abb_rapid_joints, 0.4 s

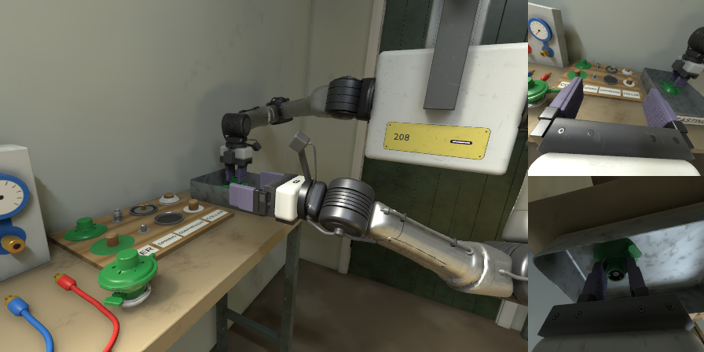R joints 102 126 -114 134 75 -85 7, 174 -528 51, 0 0 -100, -5 100 0, 33. L joints 37 -7 -52 87 79 -36 135, 453 -270 140, 5 -100 0, -100 -5 0, 94. Torso joints 256. Base. Camera 842 -6 294, -82 -51 -27, -53 84 4
T_ROB_R: MoveAbsJ [101.7,126.0,-113.6,133.8,75.4,-84.5,7.0], vmax, fine, tool0;
T_ROB_R: g_MoveTo 32.9;
T_ROB_L: MoveAbsJ [37.1,-7.3,-52.0,87.2,78.5,-36.1,134.5], vmax, fine, tool0;
T_ROB_L: g_MoveTo 94.0;
Set_torso [255.6];
Set_base [0.0,0.0,0.0];

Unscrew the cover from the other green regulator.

T_ROB_R: MoveAbsJ [101.3,126.1,-111.4,134.3,76.9,-85.9,7.0], vmax, fine, tool0;
T_ROB_R: g_MoveTo 38.0;
